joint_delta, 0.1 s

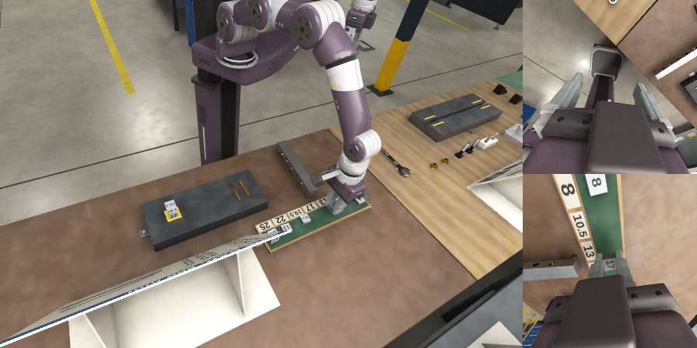R joints 24 60 10 69 -1 40 -83, 524 -395 51, 1 -1 -100, 86 -51 1, 23. L joints -33 6 14 106 0 54 33, 351 2 294, 0 0 -100, 0 -100 0, 94. Torso joints 793. Base. Camera 538 -946 700, -27 61 -74, 86 50 9

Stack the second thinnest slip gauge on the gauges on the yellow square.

R500476495510500521499477 L500501500499500500500500 B500500500
